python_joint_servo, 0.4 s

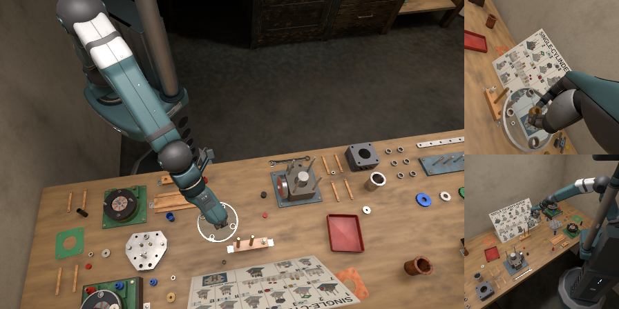R joints -76 26 102 12 0, 195 596 254, 1 5 -100, 24 97 5, 7, tips 16 31 124, 16 61 125, 7 44 63. Torso joints 674. Base. Camera 340 771 1014, -38 -31 -87, -62 78 -1
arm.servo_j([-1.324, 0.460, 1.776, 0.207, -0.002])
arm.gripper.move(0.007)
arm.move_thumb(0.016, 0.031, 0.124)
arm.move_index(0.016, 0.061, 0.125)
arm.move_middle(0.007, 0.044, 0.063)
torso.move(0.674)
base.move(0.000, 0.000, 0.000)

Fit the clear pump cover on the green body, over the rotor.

arm.servo_j([-1.326, 0.459, 1.774, 0.209, -0.001])
arm.gripper.move(0.000)
arm.move_thumb(0.018, 0.050, 0.118)
arm.move_index(0.018, 0.044, 0.119)
base.move(-0.016, 0.000, -0.052)
